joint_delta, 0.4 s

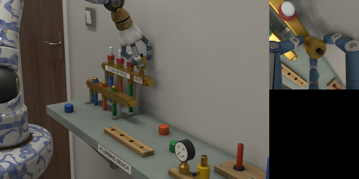R joints -37 27 -67 101 36 44 42, 577 -151 219, 42 -18 -89, 4 -98 21, 45, tips 0 -31 147, 28 14 147, -26 13 145. Torso joints 528. Base. Camera -685 -932 541, 81 52 -28, 54 -84 0

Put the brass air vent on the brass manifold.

R570446618500389468064506t500498500i501501500m497503501 B500500500
